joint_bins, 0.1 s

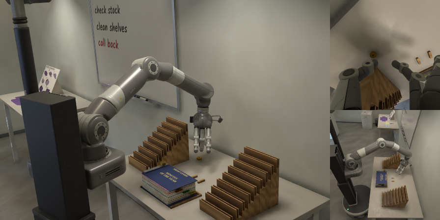R joints -6 60 -16 64 -5 76 111, 735 -18 100, -11 2 -99, -79 -61 7, 37, tips 0 -31 176, 30 125 157, 0 29 178, -30 125 157. Torso joints 807. Base. Camera -777 -1152 861, 71 64 -28, 66 -75 -6

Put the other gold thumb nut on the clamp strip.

127 136 128 117 128 131 131 61 128 128 128 128 128 128 128 128 128 128 128 128 128 128 128 128
